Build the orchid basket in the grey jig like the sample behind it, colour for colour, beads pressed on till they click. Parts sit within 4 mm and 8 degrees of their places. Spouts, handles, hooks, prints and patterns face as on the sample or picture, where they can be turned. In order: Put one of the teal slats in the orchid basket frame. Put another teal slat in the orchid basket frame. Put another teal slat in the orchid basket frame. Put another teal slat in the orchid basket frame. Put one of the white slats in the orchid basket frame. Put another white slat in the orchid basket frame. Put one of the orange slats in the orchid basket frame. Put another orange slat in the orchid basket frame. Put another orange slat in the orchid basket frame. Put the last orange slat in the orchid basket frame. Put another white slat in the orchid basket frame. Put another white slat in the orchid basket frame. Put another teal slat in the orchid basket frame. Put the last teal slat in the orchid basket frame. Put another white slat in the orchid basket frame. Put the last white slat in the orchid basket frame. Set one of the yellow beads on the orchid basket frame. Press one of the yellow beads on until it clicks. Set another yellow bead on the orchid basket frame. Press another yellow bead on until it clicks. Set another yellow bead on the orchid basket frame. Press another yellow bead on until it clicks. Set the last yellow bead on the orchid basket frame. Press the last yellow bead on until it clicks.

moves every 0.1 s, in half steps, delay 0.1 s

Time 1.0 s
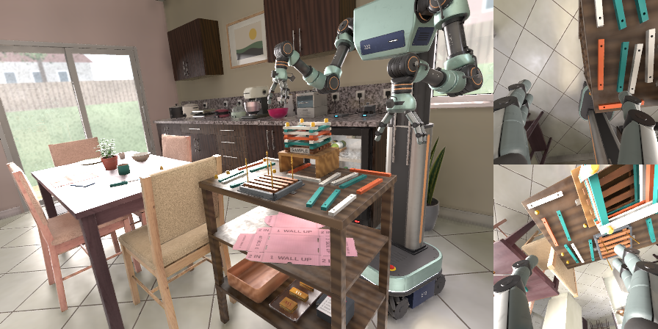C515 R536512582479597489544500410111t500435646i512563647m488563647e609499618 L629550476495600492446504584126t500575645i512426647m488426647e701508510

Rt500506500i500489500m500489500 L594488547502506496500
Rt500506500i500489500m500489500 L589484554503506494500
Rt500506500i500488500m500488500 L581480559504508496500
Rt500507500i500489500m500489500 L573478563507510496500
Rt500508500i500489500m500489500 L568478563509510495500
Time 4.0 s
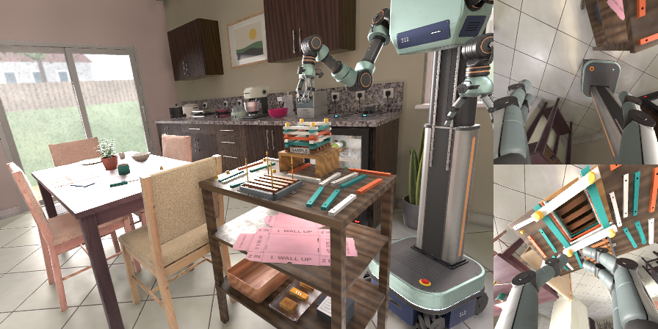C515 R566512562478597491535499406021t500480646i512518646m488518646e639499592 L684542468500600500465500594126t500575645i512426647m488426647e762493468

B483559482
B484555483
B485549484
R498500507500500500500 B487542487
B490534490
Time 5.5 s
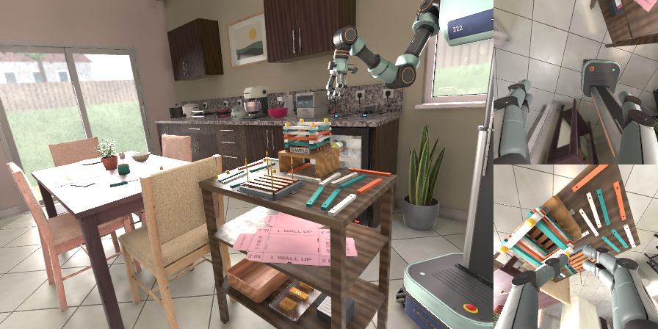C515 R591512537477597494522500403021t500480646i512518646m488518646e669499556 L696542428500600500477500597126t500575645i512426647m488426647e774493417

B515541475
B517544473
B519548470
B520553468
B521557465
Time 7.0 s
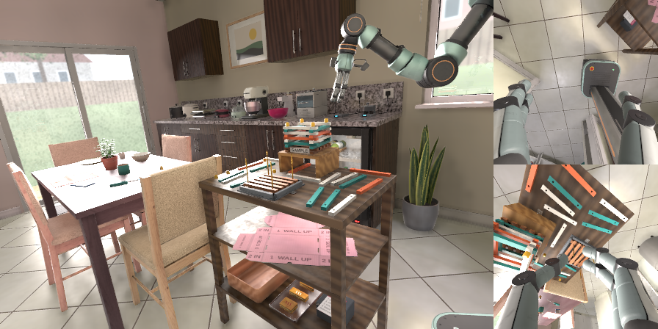C515 R580512498476597504482500402021t500480646i512518646m488518646e660499486 L633542357500600500518500598126t500575645i512426647m488426647e703493317

B525565460
B524562462
B524561462
B523558464
B521555466
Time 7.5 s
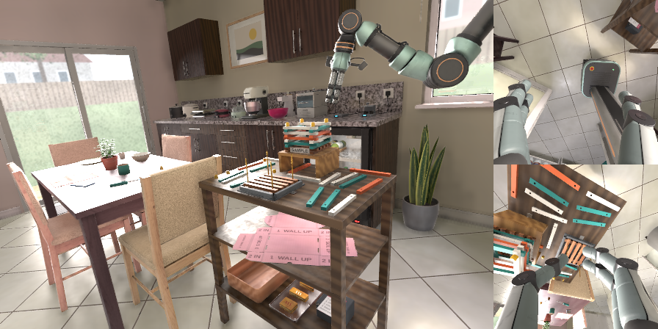C515 R573512486477597508467500405021t500480646i512518646m488518646e650499462 L604542338500600500532500595126t500575645i512426647m488426647e666493288

B519551469
B518547471
B516543473
B514538476
B512533480
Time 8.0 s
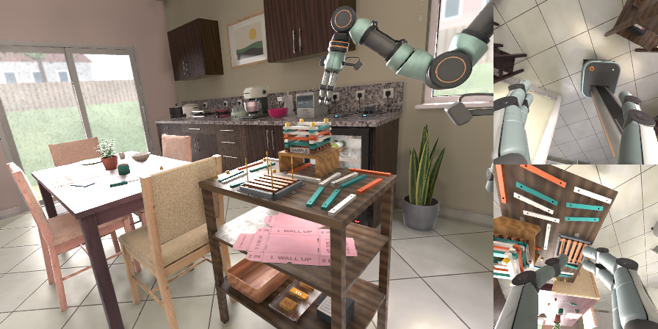C515 R566512477478597510457500410021t500480646i512518646m488518646e639499444 L580542327500600500543500590126t500575645i512426647m488426647e635493270

B511530483
B509524486
B507518488
B505513492
B502507496
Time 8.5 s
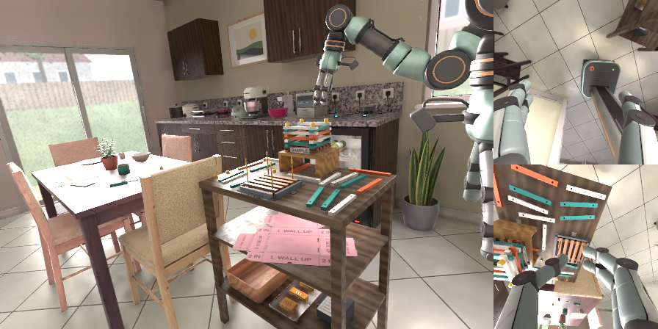C515 R561512473479597512452500412021t500480646i512518646m488518646e633499435 L567542322500600500548500588126t500575645i512426647m488426647e617493261

B501504498
B504506497
B510512495
B517520492
B523528488
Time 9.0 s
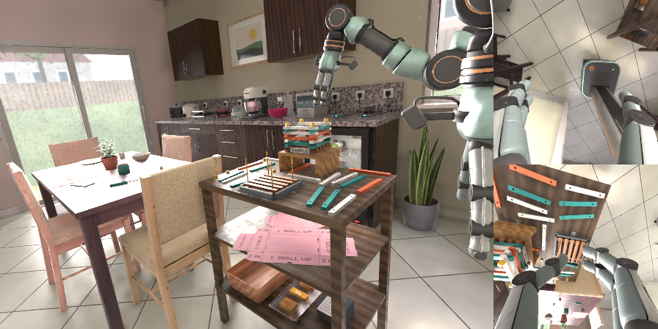C515 R560512473479597512451499413021t500480646i512518646m488518646e629499433 L564541322500600500549501587126t500575645i512426647m488426647e612493259

B528535485
B532540484
B536546482
B539549479
B541550478
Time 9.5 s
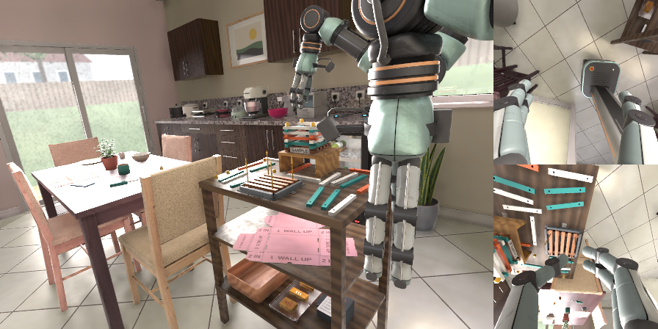C515 R541512469480597513445500416021t500480646i512518646m488518646e610499425 L535542318500600500555500584126t500575645i512426647m488426647e583493253

B542551478
B544553478
B543552478
B542551478
B539548479
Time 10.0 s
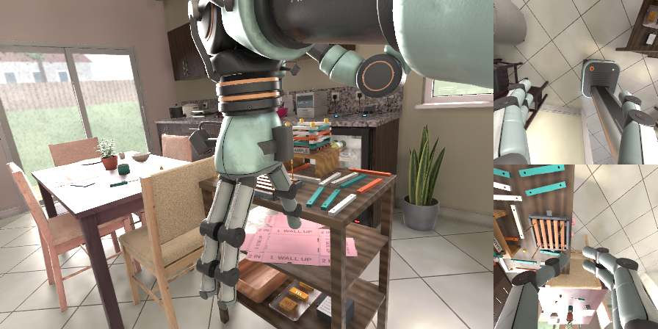C515 R515512465481597515438500421021t500480646i512518646m488518646e582499416 L497542316500600500561500579126t500575645i512426647m488426647e540493247

B536544481
B532540484
B528535486
B522528488
B517521491
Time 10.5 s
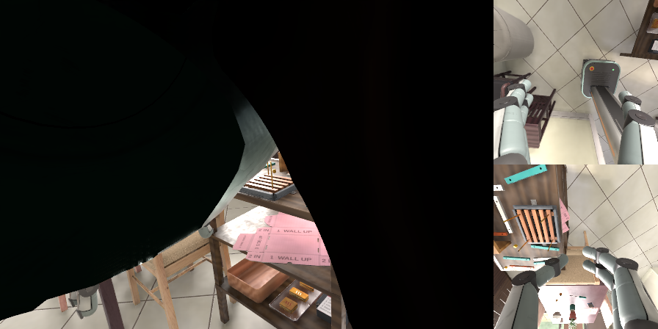C515 R496512464482597516433500425021t500480646i512518646m488518646e558499411 L468542316500600500566500575126t500575645i512426647m488426647e505493245

B511514494
B505506497
B504502497
B509503494
B517507488
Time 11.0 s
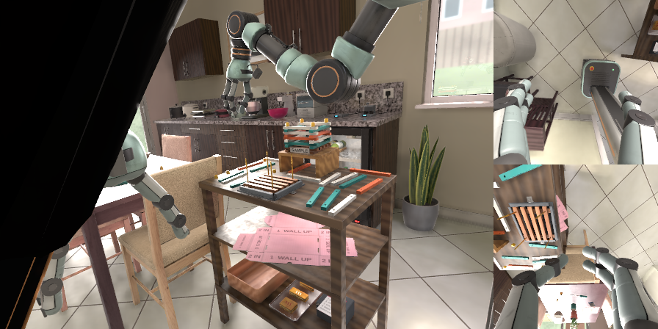C515 R493512465482597516432500427021t500480646i512518646m488518646e552499410 L462542317500600500568500573126t500575645i512426647m488426647e494493245

B525510482
B533514477
B539516473
B546519468
B551520464
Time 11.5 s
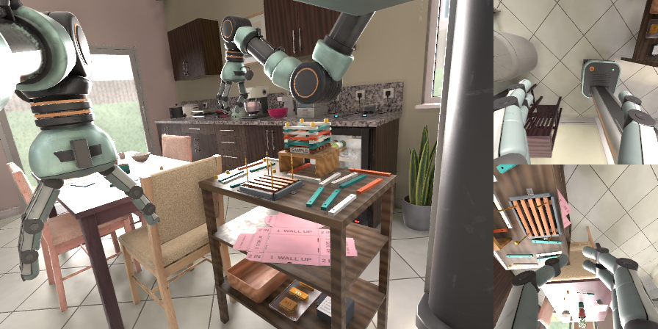C515 R487512477484597518426500433021t500480646i512518646m488518646e542499416 L444542332500600500574500568126t500575645i512426647m488426647e474493256

B556521460
B559522458
B562524456
B564524455
B566525453
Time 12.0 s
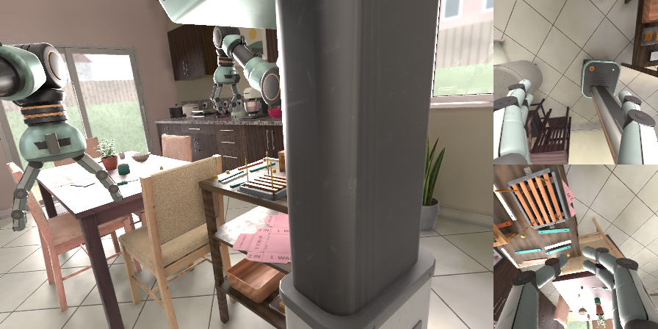C515 R480512500487597520416500445021t500480646i512518646m488518646e526499431 L415542365500600500584500555126t500575645i512426647m488426647e433493283

B565524454
B563524455
B563524455
B559523458
B556521461
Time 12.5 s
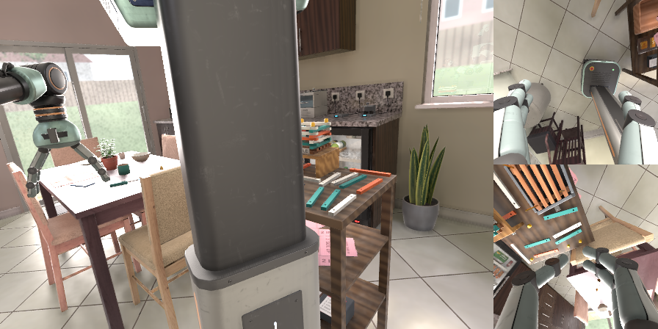C515 R477512528491597522408500460021t500480646i512518646m488518646e510499451 L389542405500600500592500540126t500575645i512426647m488426647e393493322

B552520463
B547518467
B539516472
B533513477
B526510481
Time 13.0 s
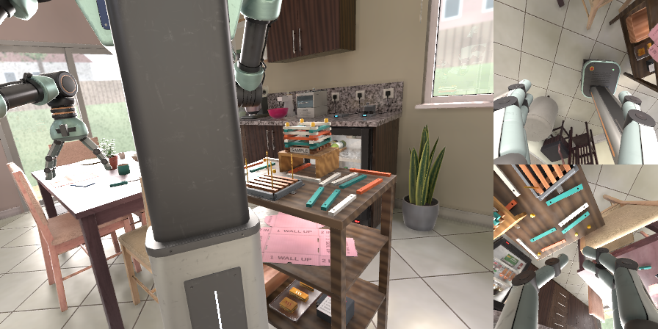C515 R477513548493597523404500472021t500480646i512518646m488518646e500499469 L374542438500600499596500528126t500575645i512426647m488426647e367493356

B518507486
B510505492
hold
hold
hold
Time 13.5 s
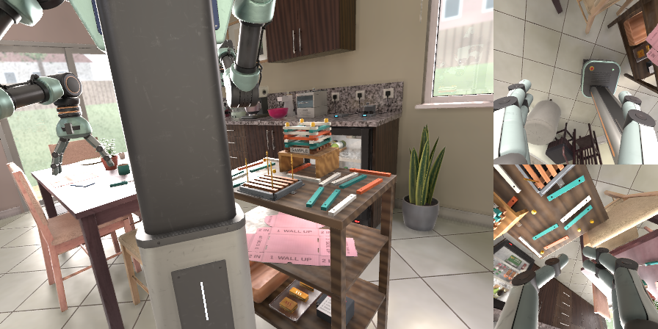C515 R478512553494597523403500476021t500480646i512518646m488518646e497499474 L372542446500600500597500524126t500575645i512426647m488426647e359493368

hold
hold
hold
hold
hold
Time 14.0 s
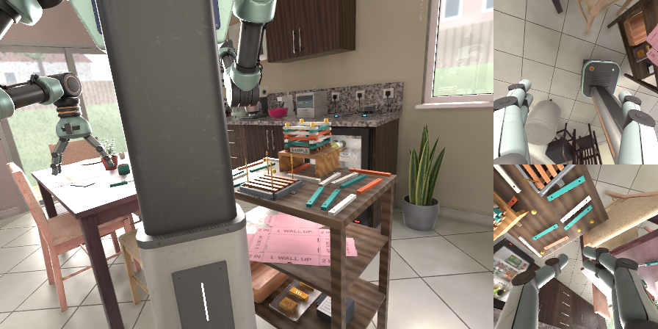C515 R478512553494597523403500476021t500480646i512518646m488518646e497499475 L372542446500600500597500524126t500575645i512426647m488426647e359493368

hold
R514512482
R526528469 L501498499
R536546454
R545560443
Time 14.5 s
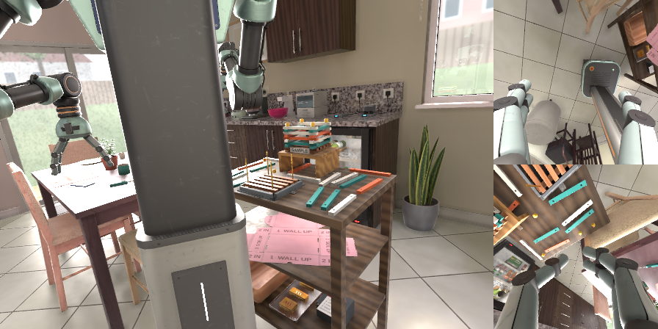C515 R481516549494597523403500476021t500480646i512518646m488518646e500502471 L372542446500600500597500524126t500575645i512426647m488426647e359493368

R544558444499506501500
R542554445494512503500
R544554444493518504500
R548560440491522502500
R554560437491524502500
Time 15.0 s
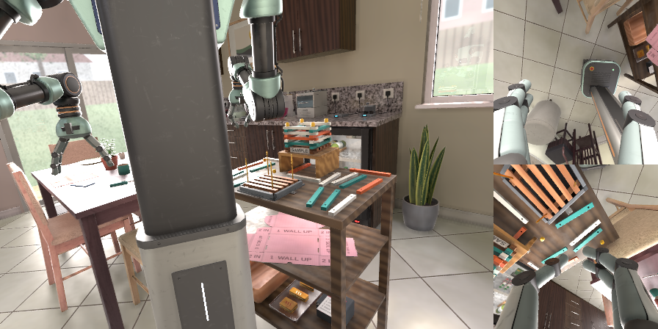C515 R493533533495598520401497486021t500480646i512518646m488518646e514510454 L372542446500600500597500524126t500575645i512426647m488426647e359493368

R558558436491526502500
R558556436491524502500
R561554436491524502500
R564552437490524501500
R562548438490524501500
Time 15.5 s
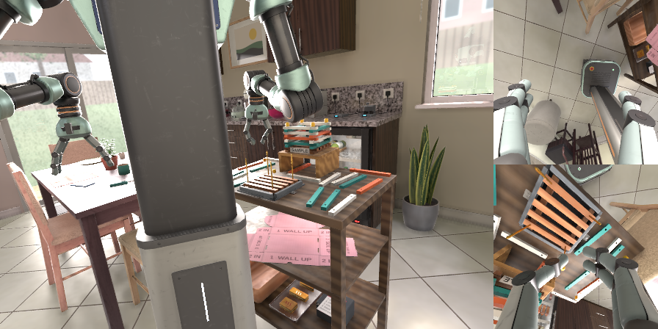C515 R509549516497599513401495510021t500480646i512518646m488518646e537509437 L372542446500600500597500524126t500575645i512426647m488426647e359493368

R562548438493524501500
R565548438493524501500
R570546437492524500500
R568544438492524500500
R570546437492524500500
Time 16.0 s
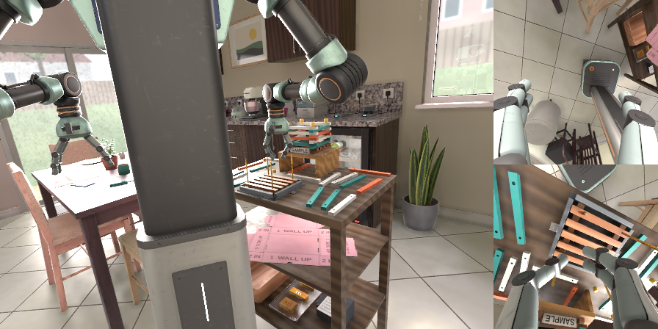C515 R527562499499600506406497533021t500480646i512518646m488518646e560497425 L372542446500600500597500524126t500575645i512426647m488426647e359493368

R567546439492524500500
R562542444494520500500
R556538449496514498500
R558540448
R559544443
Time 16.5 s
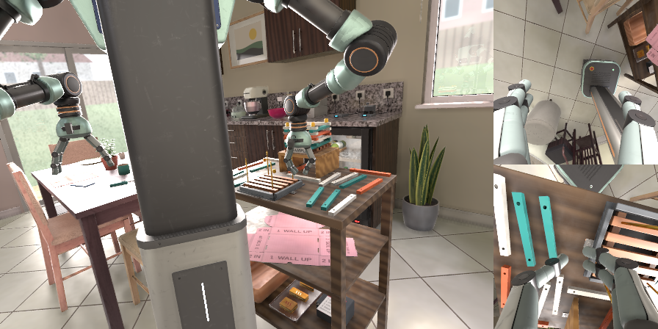C515 R544574484500600500413500549021t500480646i512518646m488518646e576482420 L372542446500600500597500524126t500575645i512426647m488426647e359493368

R550540451500500500500
R537532466
R519518483
hold
hold
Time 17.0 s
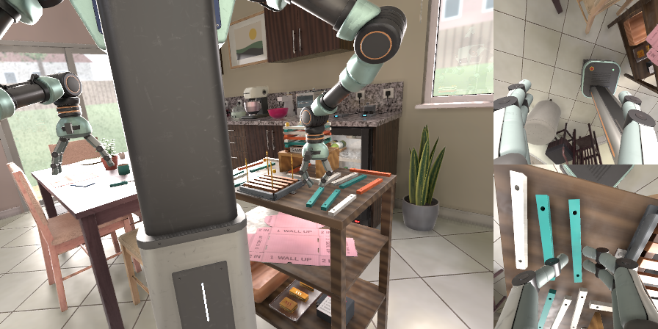C515 R555583474499600500413499549021t500480646i512518646m488518646e579476416 L372542446500600500597500524126t500575645i512426647m488426647e359493368

hold
hold
hold
R499500501
R497500503
hold
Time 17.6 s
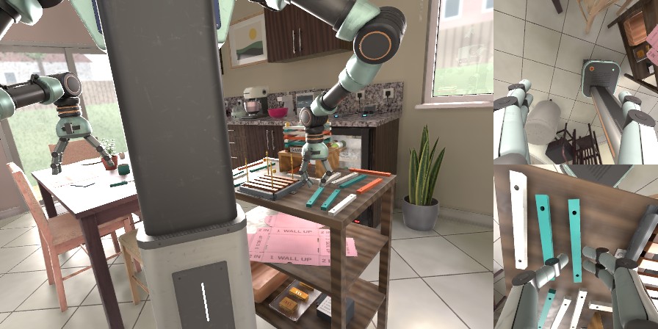C515 R554583475500600500413500549021t500480646i512518646m488518646e579476416 L372542446500600500597500524126t500575645i512426647m488426647e360493368

hold
hold
R499516496
R499532496500502500500
R499534496
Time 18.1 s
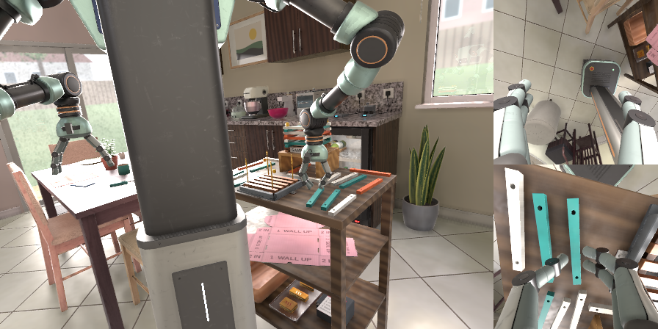C515 R554585474499600500413500549021t500480646i512518646m488518646e577478415 L372542446500600500597500524126t500575645i512426647m488426647e360493368

R499530499
R499524499
R500516500t500505500i500497500m500497500
R500510500i500496500m500496500
R500506500t500505500i500496500m500496500
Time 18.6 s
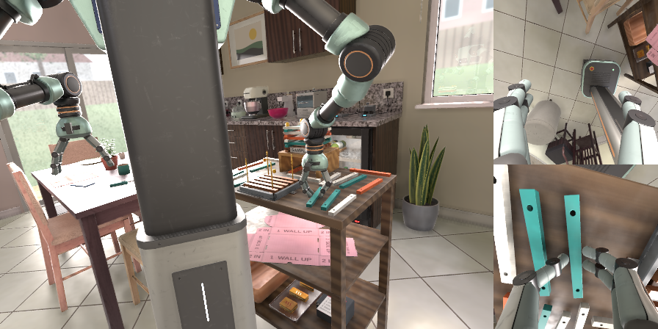C515 R554592474500600500413500550018t500482646i512517646m488517646e571486413 L372542446500600500597500524126t500575645i512426647m488426647e360493368

Rt500500499i500499500m500499500
Rt500505498i500498499m500498499
Rt500509496i500494498m500494498
Rt500513495i500492497m500492497
R500494500
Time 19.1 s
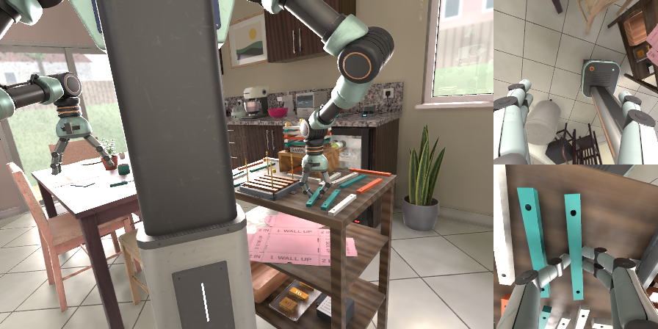C515 R554593474500600500413500550014t500485645i512516646m488516646e570486413 L372542446500600500597500524126t500575645i512426647m488426647e360493368

R500474500t500511496i500491497m500491497
R499450501500502500500
R497424511500506500500t500510496
R492406521500512500500
R483402532500516500500
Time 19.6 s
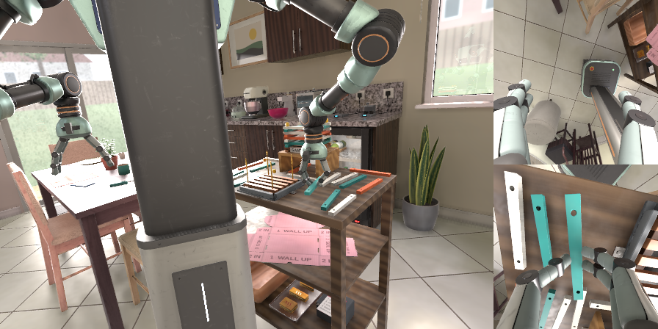C515 R554580476500600500415500553013t500485645i512516646m488516646e578477416 L372542446500600500597500524126t500575645i512426647m488426647e360493368

R470408541500516500500
R448422550499516501500
R432442556499518501500
R425458557500518500500
R427474553501514499500
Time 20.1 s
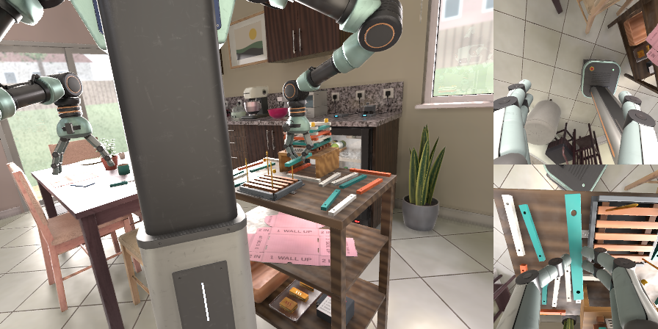C515 R541560489500600500425500566013t500485645i512516646m488516646e586468430 L372542446500600500597500524126t500575645i512426647m488426647e360493368

R436484545500510500500
R450492534500506500500
R475498520
hold
R501498499
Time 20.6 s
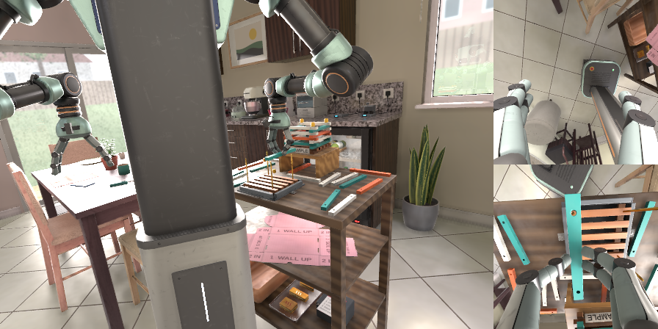C515 R528557499500600500429500570013t500485645i512516646m488516646e566494429 L372542446500600500597500524126t500575645i512426647m488426647e360493368

hold
hold
hold
hold
R500500497
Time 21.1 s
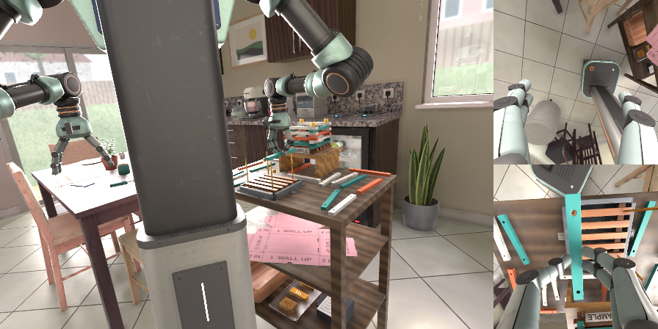C515 R528557499500600500429500570013t500485645i512516646m488516646e565494429 L372542446500600500597500524126t500575645i512426647m488426647e360493368

hold
hold
hold
hold
R501502499
R501506499
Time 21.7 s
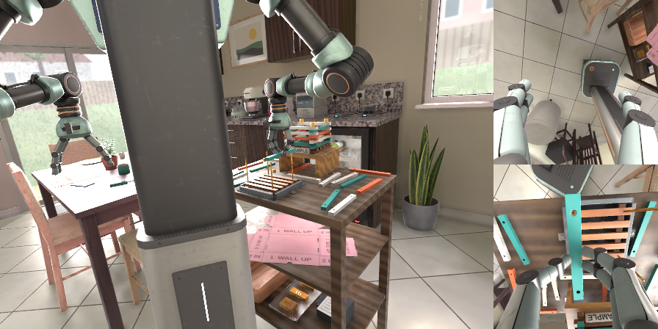C515 R528557498500600500429500570013t500485645i512516646m488516646e565494428 L372542446500600500597500524126t500575645i512426647m488426647e360493368

R500510497
R499510499
R499510499
R500506500
hold
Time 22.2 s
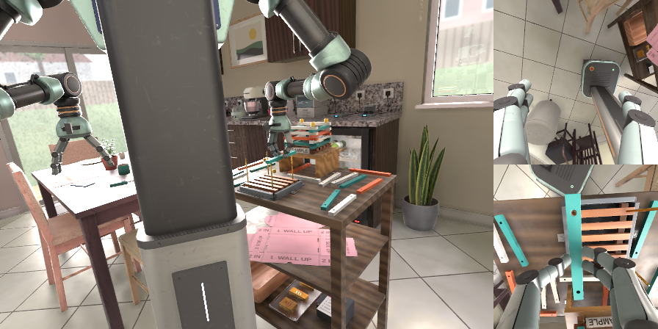C515 R528560498500600500429500570013t500485645i512516646m488516646e564495428 L372542446500600500597500524126t500575645i512426647m488426647e360493368

hold
R501536499
R500572497
R499586499
R499588499
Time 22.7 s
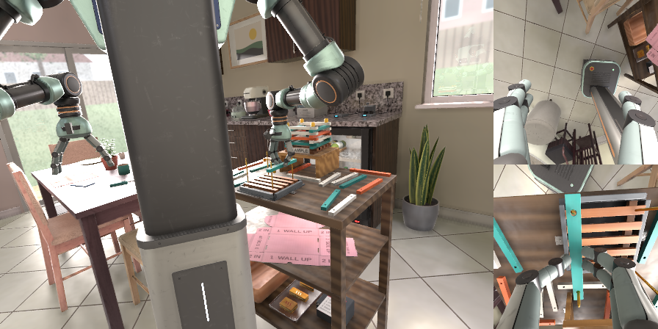C515 R529570498500600500429500570013t500485645i512516646m488516646e558499426 L372542446500600500597500524126t500575645i512426647m488426647e360493368

R499572499501498499500
R500550497t500507497i500493497m500493497
R501526499t500502499i500498499m500498499
R501512499t500499500i500501500m500501500
R500504500t500498500i500502500m500502500
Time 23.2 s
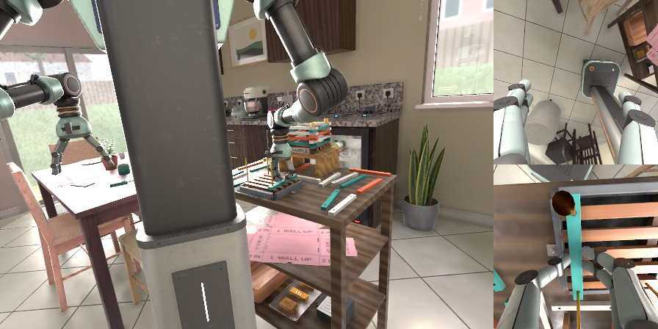C515 R528585498500600500428500570015t500484645i512516646m488516646e548505425 L372542446500600500597500524126t500575645i512426647m488426647e360493368

Rt500497500i500504500m500504500
Rt500496500i500505500m500504500
Ri500504500
R501496499
R501478499
